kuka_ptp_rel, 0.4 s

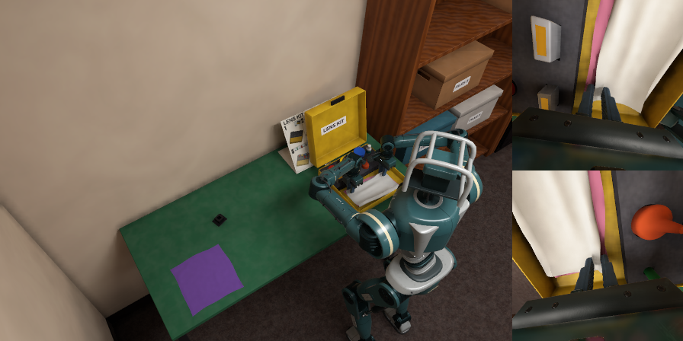R joints 72 50 -90 100 79 -81 -39, 440 -235 34, -5 0 -100, 100 0 -5, 15. L joints 84 5 -106 77 90 -75 -16, 444 -33 33, -6 1 -100, -100 -1 6, 15. Torso joints 434. Base. Camera -488 932 1764, 58 -28 -77, -51 -86 -7

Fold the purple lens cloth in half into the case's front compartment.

R: PTP_REL {A1 0.69, A2 -0.53, A3 0.50, A4 -1.19, A5 0.71, A6 -0.83, A7 -1.09}
R: GRIP(18.3)
L: PTP_REL {A1 0.43, A2 -0.36, A3 0.68, A4 -1.25, A5 0.63, A6 -0.83, A7 -1.09}
L: GRIP(18.3)
